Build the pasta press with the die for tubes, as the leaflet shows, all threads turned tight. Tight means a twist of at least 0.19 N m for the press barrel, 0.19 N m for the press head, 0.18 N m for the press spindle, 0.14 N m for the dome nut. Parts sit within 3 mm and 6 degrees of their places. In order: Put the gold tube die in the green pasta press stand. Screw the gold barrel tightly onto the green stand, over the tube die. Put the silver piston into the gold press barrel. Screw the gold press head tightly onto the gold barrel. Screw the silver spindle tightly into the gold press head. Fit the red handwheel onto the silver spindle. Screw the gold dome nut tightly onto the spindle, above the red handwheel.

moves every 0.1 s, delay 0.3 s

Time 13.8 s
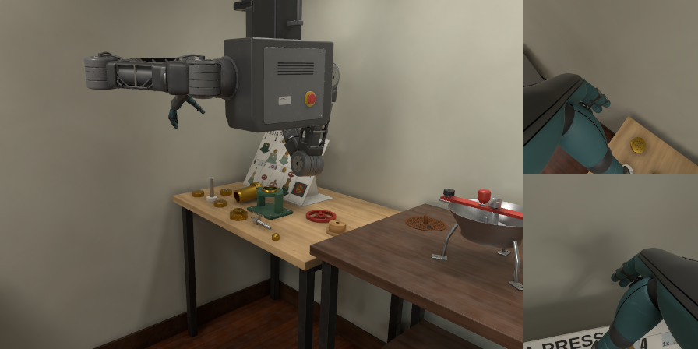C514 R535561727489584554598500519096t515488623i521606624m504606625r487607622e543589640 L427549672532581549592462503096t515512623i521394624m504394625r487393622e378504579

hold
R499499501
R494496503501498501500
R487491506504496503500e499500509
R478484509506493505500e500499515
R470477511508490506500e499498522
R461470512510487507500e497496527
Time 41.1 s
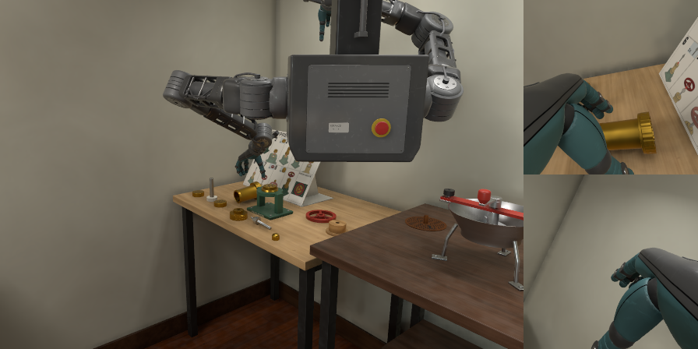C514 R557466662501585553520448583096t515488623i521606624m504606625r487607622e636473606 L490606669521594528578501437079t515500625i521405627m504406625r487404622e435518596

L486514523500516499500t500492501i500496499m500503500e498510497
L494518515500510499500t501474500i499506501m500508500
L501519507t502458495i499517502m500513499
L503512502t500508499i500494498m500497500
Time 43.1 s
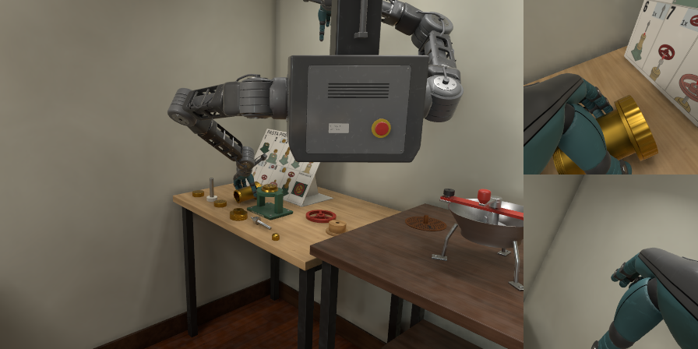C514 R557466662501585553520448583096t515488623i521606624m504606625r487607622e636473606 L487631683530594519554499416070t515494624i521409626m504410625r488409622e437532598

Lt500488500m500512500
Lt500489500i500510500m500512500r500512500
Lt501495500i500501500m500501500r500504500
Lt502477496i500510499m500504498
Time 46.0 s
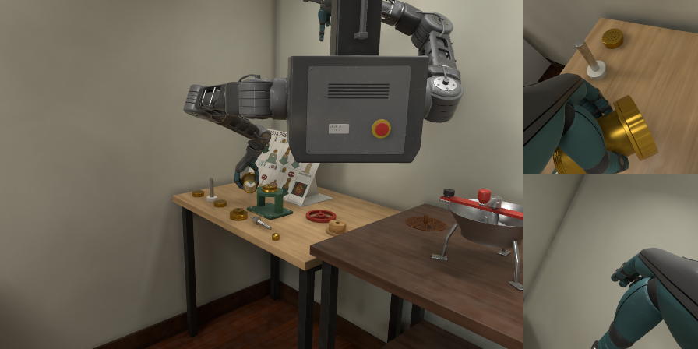C514 R557466662501585553520448583096t515488623i521606624m504606625r487607622e636473606 L487620682530593518594467512050t514484624i521419625m503420626r487420622e448529608

L499498501485454490500
L499498500485454490500
L499497500485453490500
L499496500486456490500
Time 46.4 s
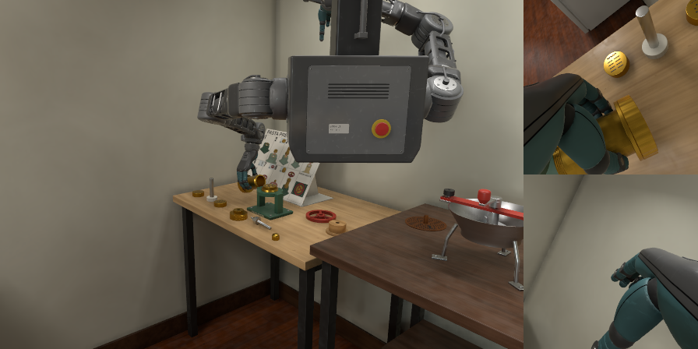C514 R557466662501585553520448583096t515488623i521606624m504606625r487607622e636473606 L487620683530593519555467577050t514484624i521419625m504420626r487420622e458535614

L501490494493469489500
L503483488502483488500
L503478484507489488500
L505476483508490488500e453491468
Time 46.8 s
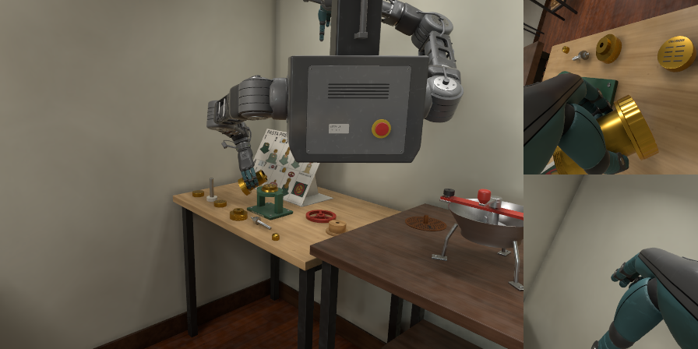C514 R557466662501585553520448583096t515488623i521606624m504606625r487607622e636473606 L488619682532593520490482598050t515485625i521419625m504420626r487420622e464541615

L507476484509491487500e459491467
L507477484509491487500
L506478483508490487500
L506477483508490487500
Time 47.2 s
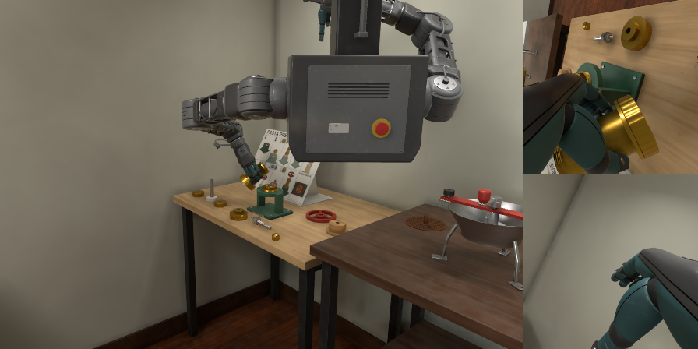C514 R557466662501585553520448583096t515488623i521606624m504606625r487607622e636473606 L491610676542584535469477592050t515484625i521419625m504420626r487420622e445539604

L507479483508491487500
L507481482508491487500
L508484481507491487500
L509487480507492486500t500457485m501516496
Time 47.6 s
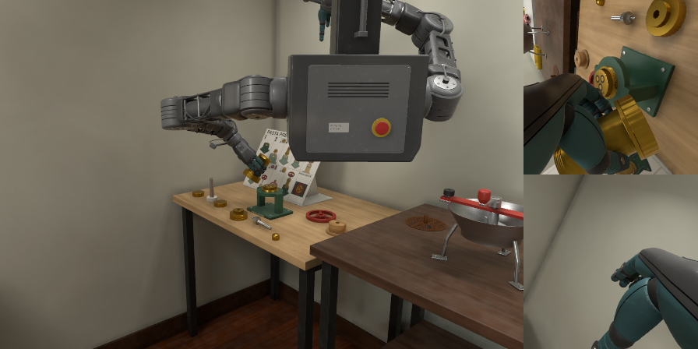C514 R557466662501585553520448583096t515488623i521606624m504606625r487607622e636473606 L494601669550570551451474583050t516484625i521419625m504420626r487420622e431537589

L510491479507492485500
L510494477507493485500
L511497476507494485500
L511499476507494485500
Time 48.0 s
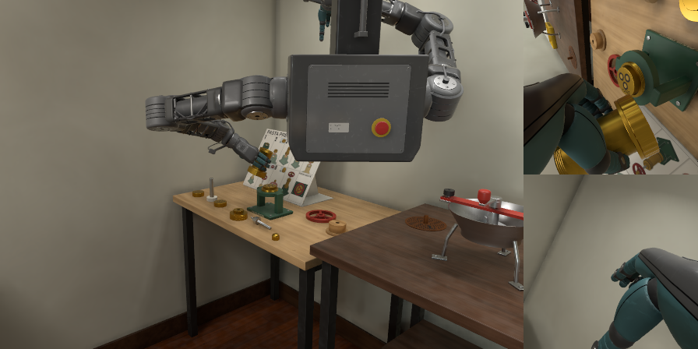C514 R557466662501585553520448583096t515488623i521606624m504606625r487607622e636473606 L498595662554553565435477573050t516484625i521419625m504420626r488420622e423535574

L512500476506494485500
L511502477506494485500
L508509483505496489500
L504515491503498494500
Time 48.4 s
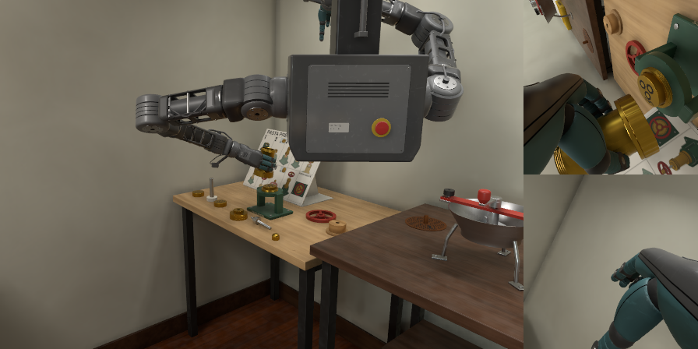C514 R557466662501585553520448583096t515488623i521606624m504606625r487607622e636473606 L503593652557534575424486563050t516484625i522419625m505420626r488420622e419534563

L502513498
L501508500
L500503500500500500500
hold
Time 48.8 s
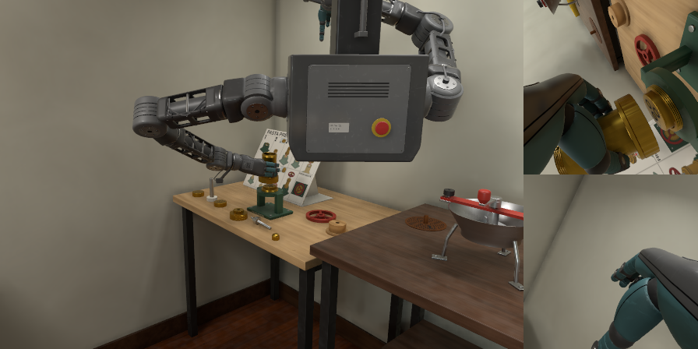C514 R557466662501585553520448583096t515488623i521606624m504606625r487607622e636473606 L506598646556522580419493558050t516484625i522419625m505420626r488420622e418535559

hold
hold
L501497501498500499500t498457485
L502496502496500498500
L502497502497500498500
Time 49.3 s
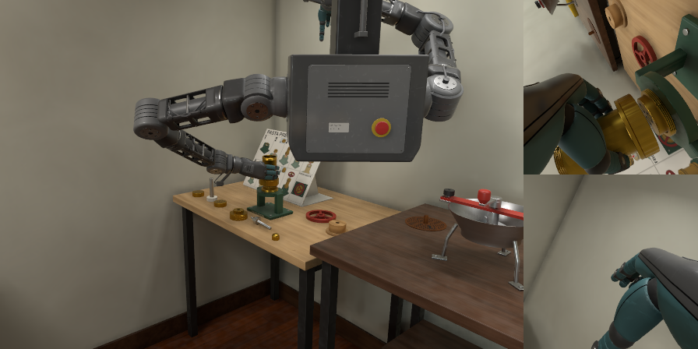C514 R557466662501585553520448583096t515488623i521606624m504606625r487607622e636473606 L506600646556522580419493558050t516484625i522419625m505420626r488420622e418537559

hold
hold
hold
L500503500
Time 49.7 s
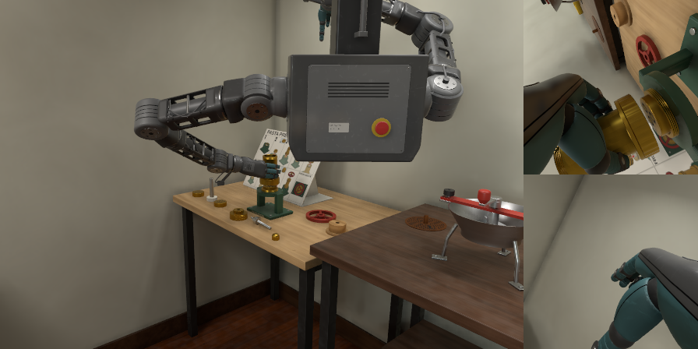C514 R557466662501585553520448583096t515488623i521606624m504606625r487607622e636473606 L507599646556523579419497558050t516484625i522419625m505420626r488420622e419537560

L500508500500500499500
L500510500
L500508500
L499505501
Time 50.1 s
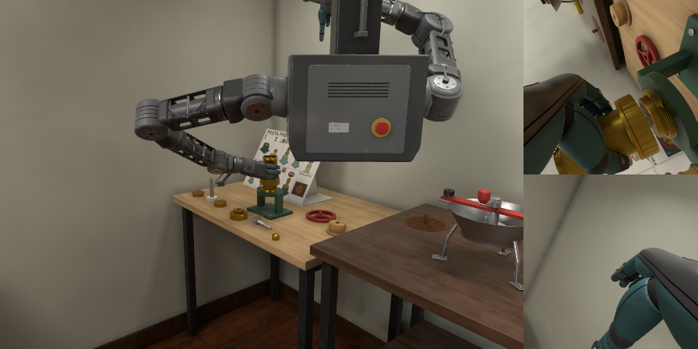C514 R557466662501585553520448583096t515488623i521606624m504606625r487607622e636473606 L507601646556523579419497558050t516484624i522419625m505420626r488420622e419538560

L499502501
L500501500
L500501500
L500502500
